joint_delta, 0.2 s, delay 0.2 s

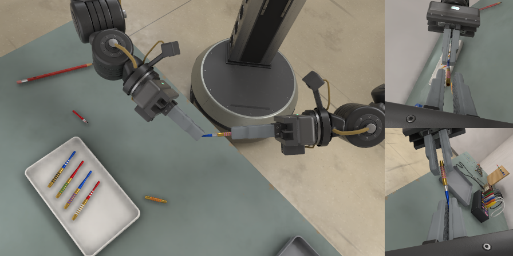R joints 104 66 -121 95 7 26 -148, 645 -324 126, 57 79 -22, 56 -17 81, 3. L joints 81 -9 -66 46 -40 21 -5, 645 -250 141, 6 -97 -25, -48 19 -86, 13. Torso joints 571. Camera 875 -381 636, -42 9 -90, -4 99 11

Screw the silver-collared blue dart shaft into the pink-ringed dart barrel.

R432515513531620432406497 L467460677434366411897500
